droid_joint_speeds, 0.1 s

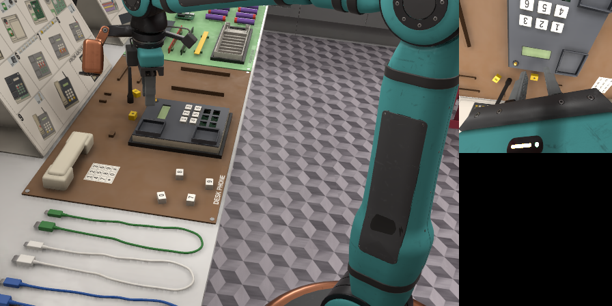R joints 11 0 110 0 70 -53, 628 -112 62, 0 0 -100, -67 74 0, 33. Camera 49 745 635, 33 -75 -57, -89 -45 8

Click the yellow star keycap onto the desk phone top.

[-0.08, 0.15, -0.09, 0.00, -0.03, 1.01, 0.70]
